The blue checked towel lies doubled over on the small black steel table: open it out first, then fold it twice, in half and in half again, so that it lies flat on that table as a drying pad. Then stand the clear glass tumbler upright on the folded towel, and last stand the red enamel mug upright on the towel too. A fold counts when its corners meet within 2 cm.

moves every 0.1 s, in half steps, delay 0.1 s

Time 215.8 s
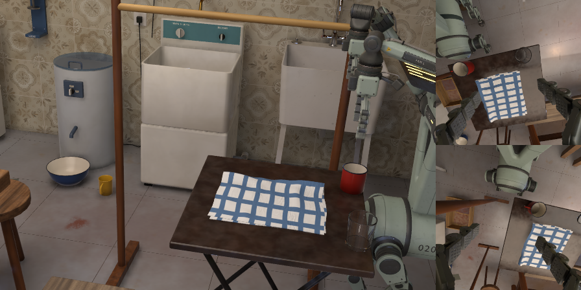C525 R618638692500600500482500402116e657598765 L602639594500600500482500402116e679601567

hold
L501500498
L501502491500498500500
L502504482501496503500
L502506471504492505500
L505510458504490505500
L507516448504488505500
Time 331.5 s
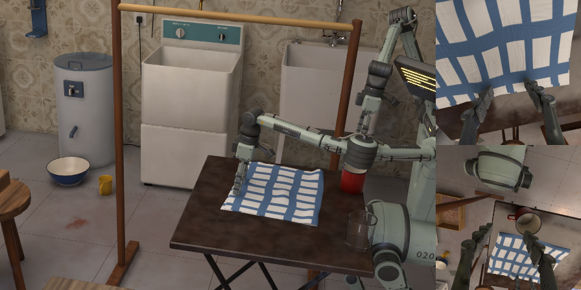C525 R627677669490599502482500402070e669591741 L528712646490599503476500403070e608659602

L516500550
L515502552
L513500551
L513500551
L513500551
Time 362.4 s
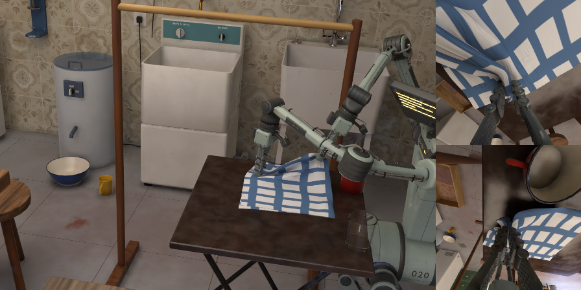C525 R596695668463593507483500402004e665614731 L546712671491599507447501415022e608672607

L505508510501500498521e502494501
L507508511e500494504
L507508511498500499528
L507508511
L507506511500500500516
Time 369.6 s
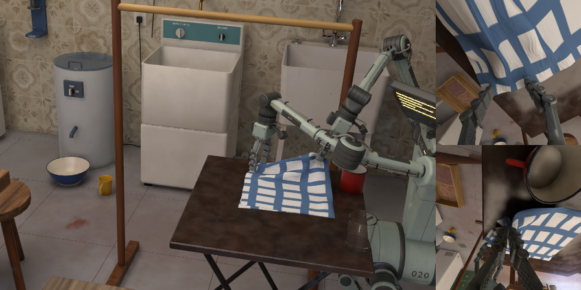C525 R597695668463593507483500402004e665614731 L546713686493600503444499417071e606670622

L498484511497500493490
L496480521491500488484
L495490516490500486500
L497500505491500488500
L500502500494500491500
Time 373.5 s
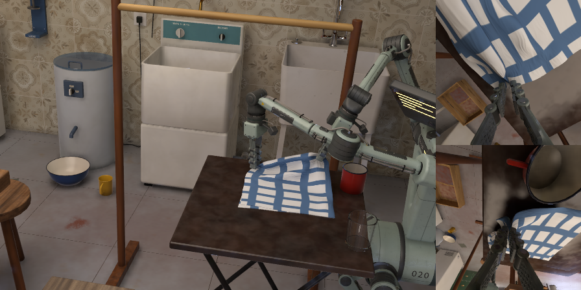C525 R597695668463593507483500402004e665614731 L543713685506600497444501417011e605670637

L498510499500500500500
hold
hold
hold
R500504500 L497510498503498507500e498496473
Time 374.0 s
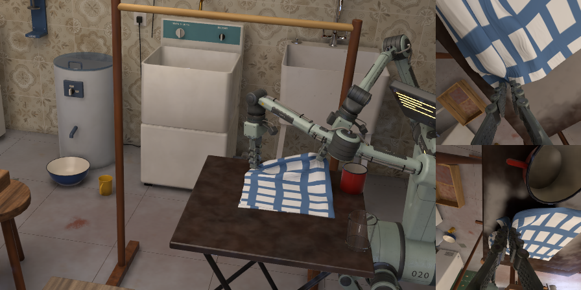C525 R597695668463593507483500402004e665614731 L543713685506600497444501417011e605670637

R502510501 L498510496507494511500
R502518504499500497500 L496508495507486511500
R504528505499500494500 L493508496507480511500
R507536507500500493500 L493508496507476511500
R507538507500500493500 L492508495507474511500
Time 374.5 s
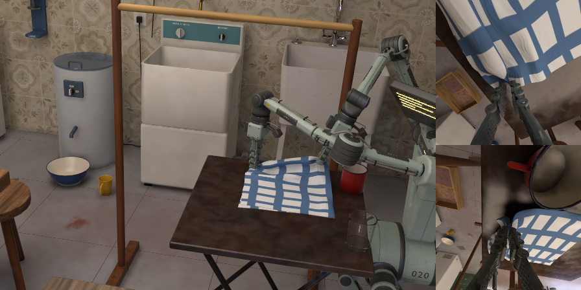C525 R598701669466594506483501401004e663616732 L542713684495600503456500410011e605670625

R506538509499500494500 L489510495504472509500
R507536507499500494500e492504502 L489510495503470507500
R506530506499500494500e494502499 L489510495502474504500
R505522503 L490510496501478503500
R502516504499500497500 L491510499500486500500
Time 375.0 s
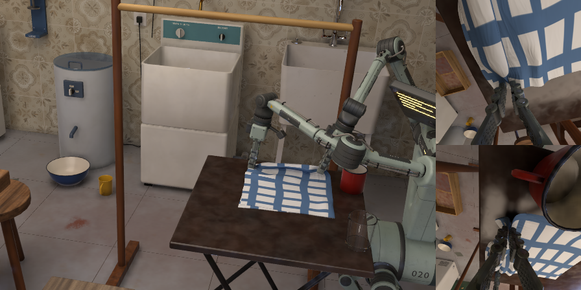C525 R600709671471595505483500401004e660617733 L540713683488599503479501402011e606670622

R502510501 L494510499500492500500
hold
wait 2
L497502501
L497492501500500500519
L498484503
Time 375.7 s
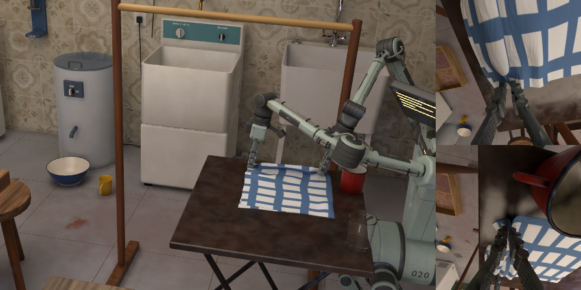C525 R600710671471596505483500401004e660617733 L539712683488599503482501402011e606669623

L501480506500500500540
L508482510498500499540
L516486512498500496540
L537494509499500497540
L551502501500500500529e505494458
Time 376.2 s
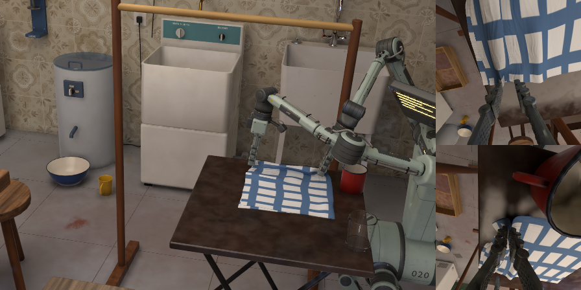C525 R600710671471596505483500401004e660617733 L542708685490599502482500402042e606667623

L537502497
hold
hold
L500502500
hold
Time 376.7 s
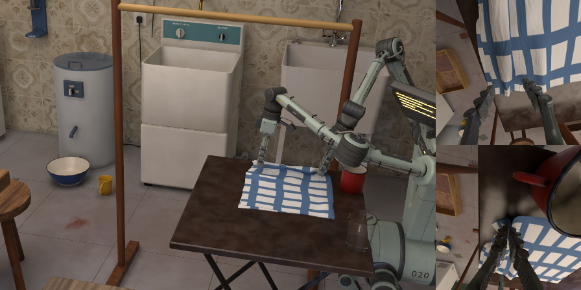C525 R600710671471596505483500401004e660618733 L548708685489599502482500402064e607667619

hold
hold
L504508505500500500495
L506516509
L503518507
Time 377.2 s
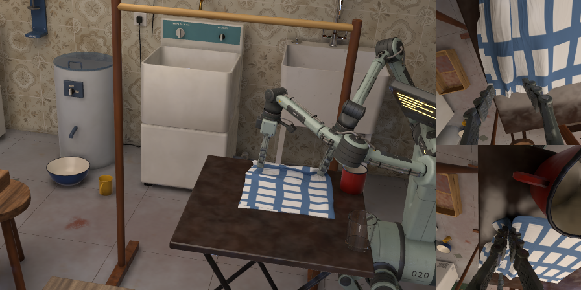C525 R600710671471596505483500401004e660618733 L549710686489599502482500402064e607667619

L501518503
L500516500
L500512500
L500510500
L501512498500500500492
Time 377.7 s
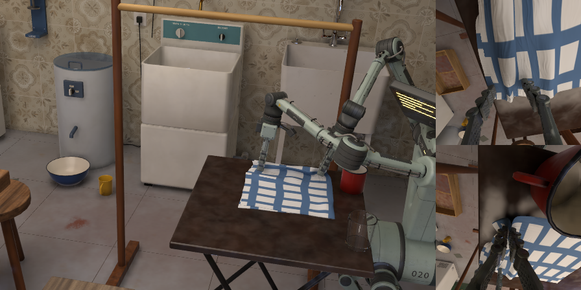C525 R600710671471596505483500401004e660618733 L549713686489599502482500402059e606669619

L500510496500500500490
L499512494499500497490
L497512493
L498512492498500499494
L499512490
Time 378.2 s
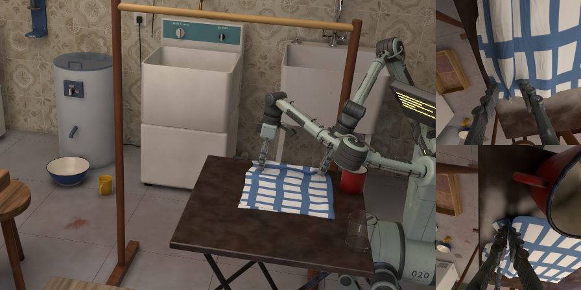C525 R600710671471596505483500401004e660618733 L549712685490599503482501402040e606669618

L498512492
hold
hold
hold
L498512492500500500492
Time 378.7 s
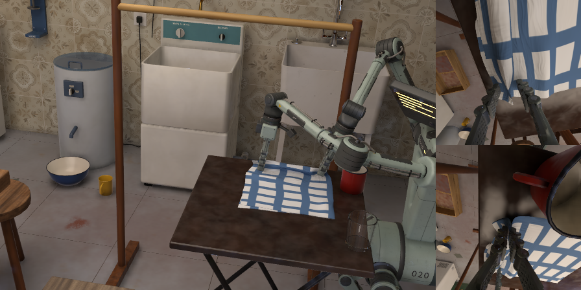C525 R600710671471596505483500401004e660618733 L549713685490599503482501402040e606669617

L497510489500500500490
L497510489498500499490
L497512489
L497512489498498499490
L497512489498500499490
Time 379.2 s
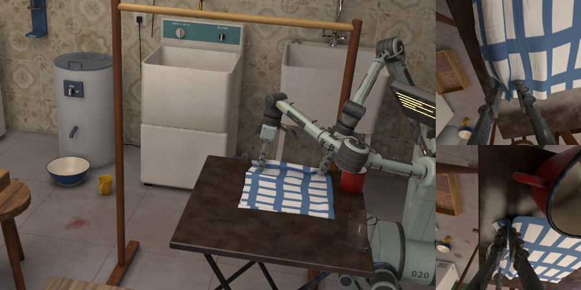C525 R600710671471596505483500401004e660618733 L549712683490599503482501402030e607670615

L497512489498500499490
L497512489497500501490
L496514491497500501490
L496514491498500499490
L496514491498500499490
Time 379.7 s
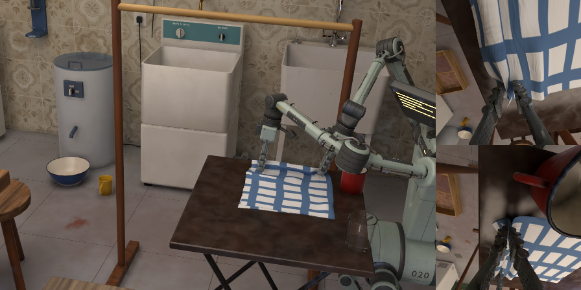C525 R600710671471596505483500401004e660618733 L548712681489599503482501402020e607670614

L498514492498500499490
L499514494498500499491
L499512497498500499495
L499512497498500499495
hold
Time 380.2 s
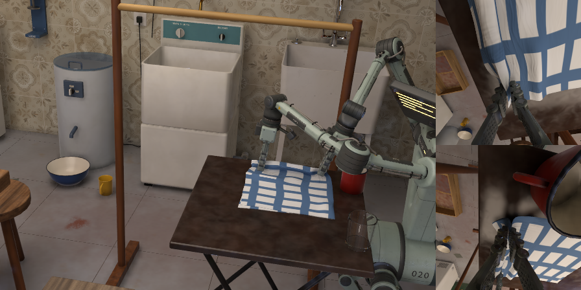C525 R600710671471596505483500401004e660618733 L548713680490599503482501402004e607670614

hold
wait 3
R497488501 L499492497502500501500
R497476501 L499474497504500505500
R500466500 L501456498506500506500
R503460499 L501448498506500506500e507474493
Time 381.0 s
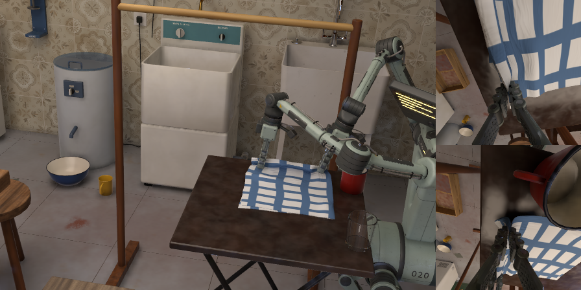C525 R600706671471596505483500401004e661617734 L548708680487599505482503402004e608668612

R501452498501500503500 L499442497506498506500e511470490
R499448497501500506500 L501440498507498507500e511474490
R499452497 L501446498507500507500e509480489
R499462497501500503500 L499458497507500504500
R500478500 L499476497
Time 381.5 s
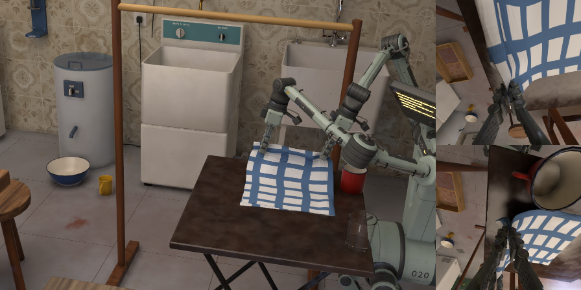C525 R600693670468595506483500401004e665614735 L548693679481598512482508402004e610662609

hold
hold
hold
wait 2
R500480500501500503500 L501480503502500504500
R501458503 L502458504506500506500
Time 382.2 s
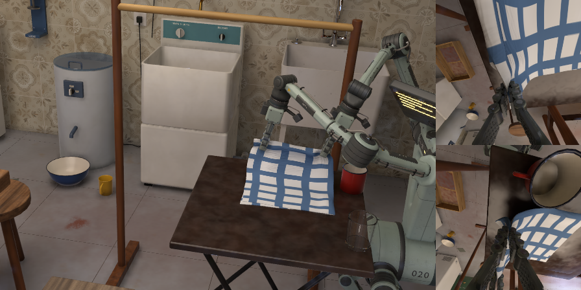C525 R600692671468595506483500401004e666614736 L548692679481597512483509402004e610661609

R503438507501500506500 L504436505509498508500
R502428508500500507500e513494517 L501428506510498506500
R500422507502500508500e513496517 L501422506512498507500
R502422508502500508500 L502422508511500509500
R502420508502500508500e508496514 L504420509510500511500e515464510
